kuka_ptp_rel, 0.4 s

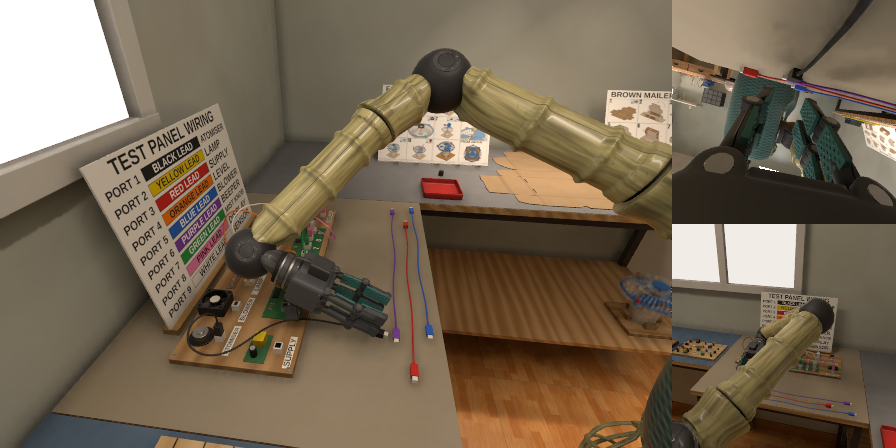R joints 114 25 44 90 -13 -107 45, 607 -114 44, -93 7 -35, -8 -100 1, 36. Torso joints 458. Camera 600 305 462, 15 -85 -51, -98 -17 0

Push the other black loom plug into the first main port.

PTP_REL {A1 -1.57, A2 0.08, A3 0.17, A4 -0.07, A5 -1.09, A6 0.95, A7 -0.30}
GRIP(23.1)
